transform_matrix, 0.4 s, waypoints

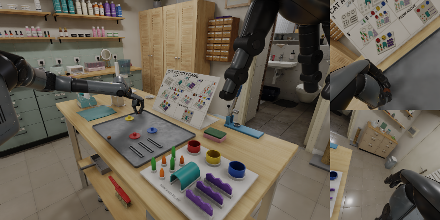R 649 -168 1264, 0 -1 -100, 100 0 0, 96, tips 17 -13 122, 29 106 123, 6 107 125, -18 107 121. L 447 695 890, -1 0 -100, -83 -56 1, 8, tips 17 -34 123, 24 -58 125, 6 -60 125, -13 -40 63. Camera 493 -353 1319, 11 92 -38, 99 -12 -1
right matrix: 0.002 1.000 -0.001 0.649 1.000 -0.002 -0.006 -0.168 -0.006 -0.001 -1.000 1.264; gripper: 0.096; thumb: 0.017 -0.013 0.122; index: 0.029 0.106 0.123; middle: 0.006 0.107 0.125; ring: -0.018 0.107 0.121
left matrix: 0.562 -0.827 -0.010 0.447 -0.827 -0.562 -0.003 0.695 -0.003 0.010 -1.000 0.890; gripper: 0.008; thumb: 0.017 -0.034 0.123; index: 0.024 -0.058 0.125; middle: 0.006 -0.060 0.125; ring: -0.013 -0.040 0.063

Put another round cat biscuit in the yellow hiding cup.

right matrix: 0.003 1.000 0.000 0.649 1.000 -0.003 -0.005 -0.168 -0.005 0.000 -1.000 1.264
left matrix: 0.562 -0.827 -0.011 0.486 -0.827 -0.562 -0.002 0.625 -0.004 0.010 -1.000 0.907; gripper: 0.000; thumb: 0.018 -0.042 0.121; index: 0.024 -0.053 0.123; middle: 0.006 -0.055 0.123; ring: -0.013 -0.041 0.058
